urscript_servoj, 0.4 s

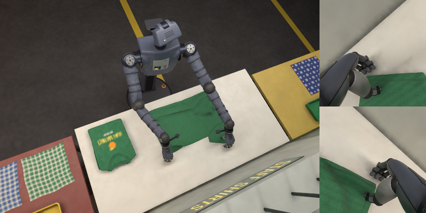R joints 56 3 -35 49 19 -63 19, 739 -84 15, -1 0 -100, 99 12 -2, 44, tips 15 17 124, 21 76 125, 4 76 125, -12 76 122, -27 79 109. L joints 64 20 -21 26 30 -52 -3, 766 389 15, -1 0 -100, -99 -12 1, 44, tips 15 -17 124, 21 -76 125, 4 -76 126, -12 -77 121, -28 -79 109. Torso joints 657. Base. Camera 865 -364 1584, -31 19 -93, 27 96 11
servoj([0.9810, 0.0438, -0.6149, 0.8528, 0.3267, -1.1069, 0.3387]) # right
rq_move(138) # right
set_thumb([0.015, 0.017, 0.124]) # right
set_index([0.021, 0.076, 0.125]) # right
set_middle([0.004, 0.076, 0.125]) # right
set_ring([-0.012, 0.076, 0.122]) # right
set_little([-0.027, 0.079, 0.109]) # right
servoj([1.1145, 0.3538, -0.3722, 0.4606, 0.5153, -0.9134, -0.0493]) # left
rq_move(137) # left
set_thumb([0.015, -0.017, 0.124]) # left
set_index([0.021, -0.076, 0.125]) # left
set_middle([0.004, -0.076, 0.126]) # left
set_ring([-0.012, -0.077, 0.121]) # left
set_little([-0.028, -0.079, 0.109]) # left
set_torso([0.657])
set_base([0.000, 0.000, 0.0000])

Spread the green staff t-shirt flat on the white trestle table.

servoj([0.9792, 0.0387, -0.6155, 0.8322, 0.3249, -1.0863, 0.3358]) # right
set_thumb([0.016, 0.017, 0.125]) # right
set_index([0.021, 0.077, 0.125]) # right
servoj([1.1359, 0.3394, -0.3714, 0.3960, 0.5192, -0.8798, -0.0728]) # left
rq_move(140) # left
set_thumb([0.014, -0.018, 0.124]) # left
set_middle([0.004, -0.076, 0.125]) # left
set_base([0.000, 0.000, -0.0001])
